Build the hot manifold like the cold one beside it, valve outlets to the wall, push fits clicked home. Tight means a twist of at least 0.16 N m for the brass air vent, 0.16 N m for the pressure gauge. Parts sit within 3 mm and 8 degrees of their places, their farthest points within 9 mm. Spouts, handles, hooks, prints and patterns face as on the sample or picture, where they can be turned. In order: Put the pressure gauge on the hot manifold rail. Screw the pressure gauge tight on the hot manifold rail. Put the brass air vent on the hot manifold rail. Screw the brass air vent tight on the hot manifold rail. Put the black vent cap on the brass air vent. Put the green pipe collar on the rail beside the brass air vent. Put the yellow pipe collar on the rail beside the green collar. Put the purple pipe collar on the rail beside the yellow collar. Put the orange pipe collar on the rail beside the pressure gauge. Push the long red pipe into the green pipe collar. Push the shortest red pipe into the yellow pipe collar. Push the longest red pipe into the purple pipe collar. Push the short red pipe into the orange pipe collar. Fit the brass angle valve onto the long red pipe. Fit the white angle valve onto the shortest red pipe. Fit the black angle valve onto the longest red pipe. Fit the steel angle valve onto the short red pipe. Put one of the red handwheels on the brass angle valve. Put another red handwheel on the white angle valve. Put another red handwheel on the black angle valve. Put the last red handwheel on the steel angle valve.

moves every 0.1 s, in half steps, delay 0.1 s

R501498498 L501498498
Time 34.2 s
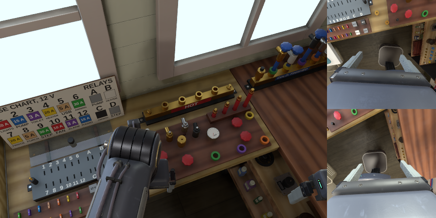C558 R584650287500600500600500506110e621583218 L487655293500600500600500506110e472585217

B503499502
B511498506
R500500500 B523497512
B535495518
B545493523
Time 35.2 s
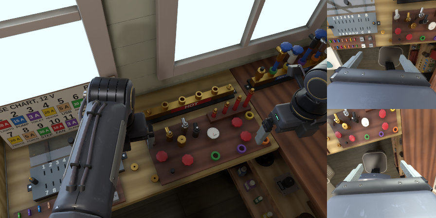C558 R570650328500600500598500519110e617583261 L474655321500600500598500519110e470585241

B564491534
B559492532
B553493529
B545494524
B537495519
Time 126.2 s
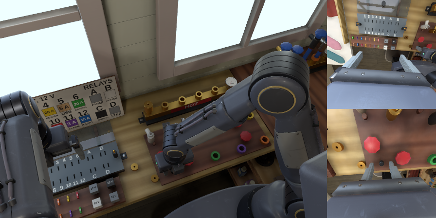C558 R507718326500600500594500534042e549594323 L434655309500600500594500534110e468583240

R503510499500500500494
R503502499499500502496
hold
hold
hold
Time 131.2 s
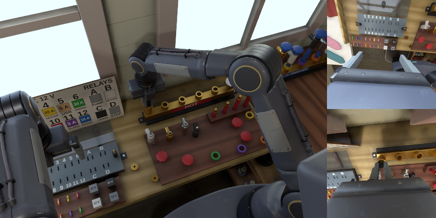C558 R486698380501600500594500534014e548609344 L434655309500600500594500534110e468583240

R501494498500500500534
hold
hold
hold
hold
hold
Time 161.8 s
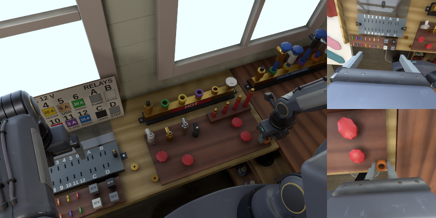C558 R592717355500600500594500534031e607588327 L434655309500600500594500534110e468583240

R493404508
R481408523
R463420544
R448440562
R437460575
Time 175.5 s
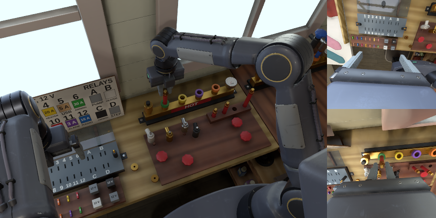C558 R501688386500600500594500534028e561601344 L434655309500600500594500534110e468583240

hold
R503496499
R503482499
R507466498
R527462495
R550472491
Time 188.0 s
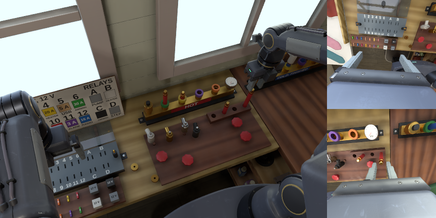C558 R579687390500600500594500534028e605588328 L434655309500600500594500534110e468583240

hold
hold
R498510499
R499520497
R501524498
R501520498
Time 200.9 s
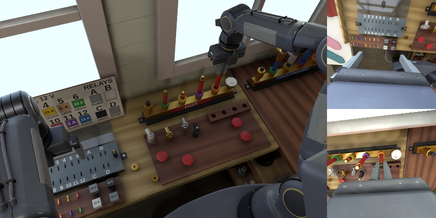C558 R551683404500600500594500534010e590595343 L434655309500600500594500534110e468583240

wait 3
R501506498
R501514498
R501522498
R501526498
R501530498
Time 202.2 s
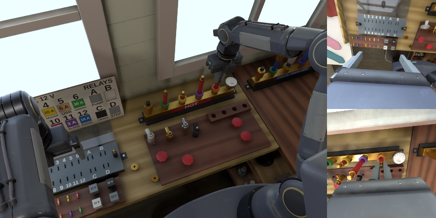C558 R551694404500600500594500534010e589598346 L434655309500600500594500534110e468583240

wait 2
R501514496
R501524496498500499500
R503534497
R504542495496500499500
R505544493
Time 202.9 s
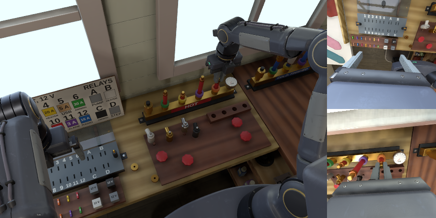C558 R550694404500600500594500534011e588598347 L434655309500600500594500534110e468582240

R505540493
R504532495
R504520495496500499500
R503508497498500499500
R503496497500500500500
R503494497
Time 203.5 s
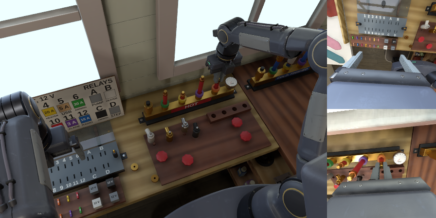C558 R550694404500600500594500534010e588598346 L434655309500600500594500534110e468583240

hold
hold
hold
R503494497500500500522
hold
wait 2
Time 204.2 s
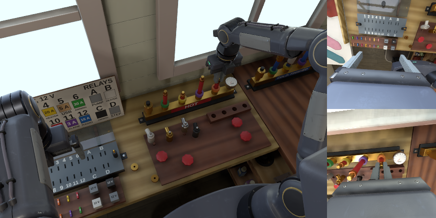C558 R550694404500600500594500534010e589598346 L434655309500600500594500534110e468583240

hold
hold
R500496500
R500480500
R501456498
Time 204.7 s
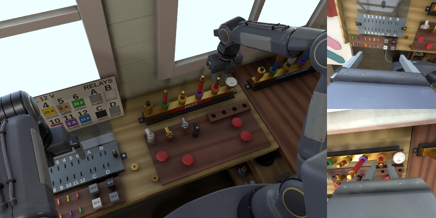C558 R551693404500600500594500534032e589597346 L434655309500600500594500534110e468583240

R499426497
R493408491
R469432468
R446470444
R432514429
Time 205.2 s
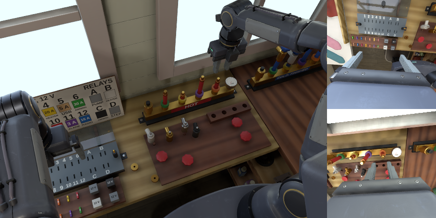C558 R548676401500600500594500534032e590592339 L434655309500600500594500534110e468583240

R429540425
R429552425
R431552428
R431552428
R431552426
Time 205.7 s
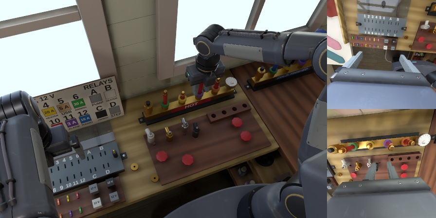C558 R529686382500600500594500534032e582591337 L434655309500600500594500534110e468583240

R431552426
R432550429
R437546434
R446540444
R463528461
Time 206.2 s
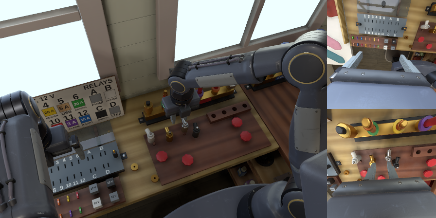C558 R511700363500600500594499534032e567593336 L434655309500600500594500534110e468583240

R479516475
R492506486
R498502495
hold
hold
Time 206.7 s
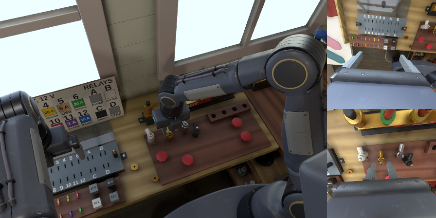C558 R505704357500600500594500534032e561595336 L434655309500600500594500534110e468583240

hold
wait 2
R503506497
R503514497
R503522499
R503526499
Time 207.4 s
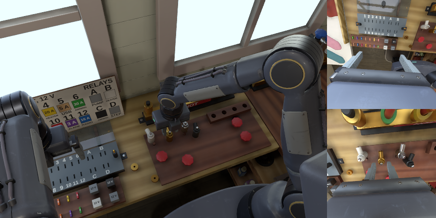C558 R505706357500600500594500534032e560596336 L434655309500600500594500534110e468583240

R503520499
R503512499
R503506499
hold
hold
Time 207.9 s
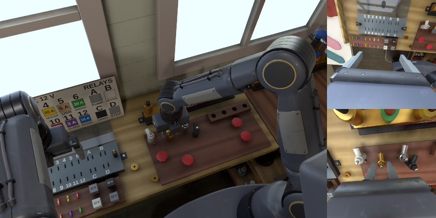C558 R505711357500600500594500534032e558597337 L434655309500600500594500534110e468583240

hold
R503498499500500500474
hold
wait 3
R501500498
R501490498
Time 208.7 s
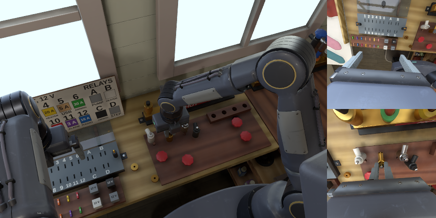C558 R505711357500600500594500534015e558597337 L434655309500600500594500534110e468583240

R501476498
R503450499
R503422499
R500404506
R498398518e538480488
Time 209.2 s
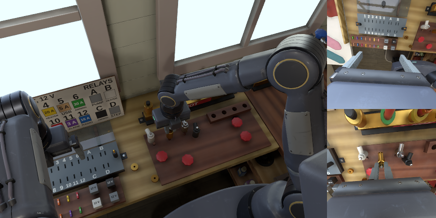C558 R505701357500600500594500534015e563594334 L434655309500600500594500534110e468583240

R497406537
R496416558
R493432572
R492442580
R492454580
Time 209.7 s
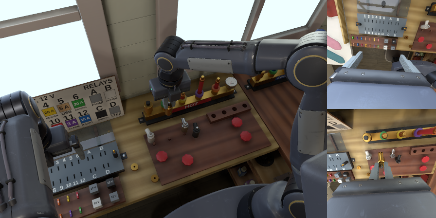C558 R503677369500600500594500534015e568592334 L434655309500600500594500534110e468583240

R493470572
R495488556
R497506531
R500510513
R503506503
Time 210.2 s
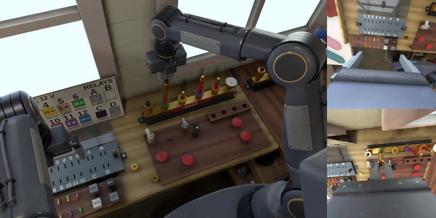C558 R501671385500600500594500534015e564597341 L434655309500600500594500534110e468583240

R504502501
R503500499
hold
hold
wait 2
R503504499
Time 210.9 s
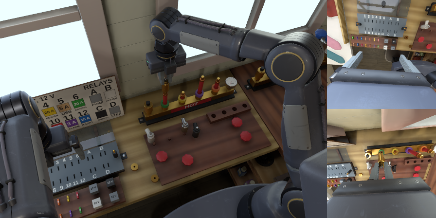C558 R501673386500600500594500534015e563598341 L434655309500600500594500534110e468583240

R503510499
R503514497
R503516497
R503514499
R503514499
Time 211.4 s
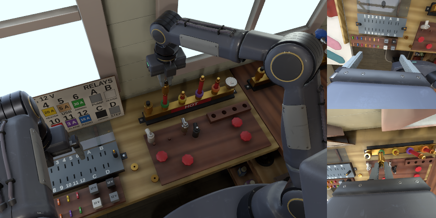C558 R501676386500600500594500534015e563598341 L434655309500600500594500534110e468583240

R503522499498500499500
R503532497
R503536497496500499500
R504540495
R503524497
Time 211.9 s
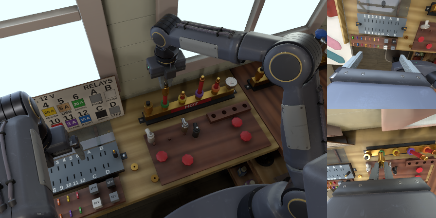C558 R501678386500600500594500534015e563599342 L434655309500600500594500534110e468582240

R503514497
R503502497500500500500
R503492497
hold
R501490498
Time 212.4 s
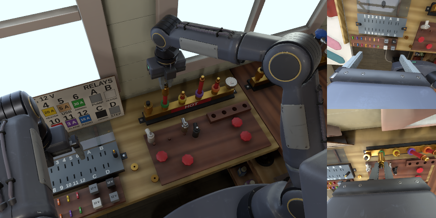C558 R501679386500600500594500534015e563599342 L434655309500600500594500534110e468583240

hold
hold
R503490497500500500517
hold
hold
hold
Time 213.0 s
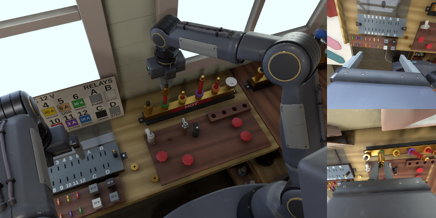C558 R501679386500600500594500534016e563599342 L434655309500600500594500534110e468583240

R503502499500500500500
hold
R503498499
R503480499
R500462494
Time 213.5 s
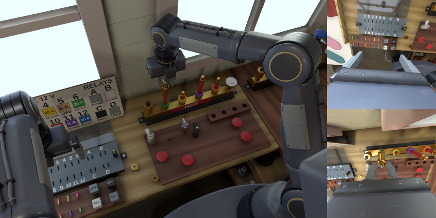C558 R501678386500600500594500534032e563599342 L434655309500600500594500534110e468583240

R489456471500498500500
R478462443500494500500
R466490419500490500500
R463522410500488500500
R462550412500488500500
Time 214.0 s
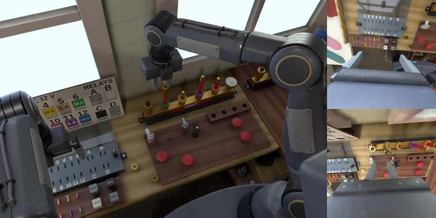C558 R496670375500600500593500537032e563595337 L434655309500600500594500534110e468583240

R469568423500490500500
R478586443500490500500
R485598460499490502500
R494596476
R498584487
